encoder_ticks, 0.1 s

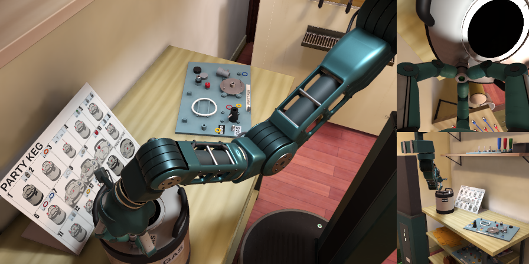R joints -45 46 77 -15 -87 -161, 507 382 1052, 0 -1 -100, -93 -36 0, 18, tips 0 -19 136, 14 8 135, -15 8 135. Torso joints 743. Base. Camera 322 665 1705, 13 -67 -73, -98 -20 0
1541,2575,2930,1877,1063,218,18,0,-19,136,14,8,135,-15,8,135,743,0,0,2048

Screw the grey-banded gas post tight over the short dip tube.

1533,2598,2878,1871,1087,232,16,0,-16,134,14,8,136,-14,8,136,743,0,0,2048
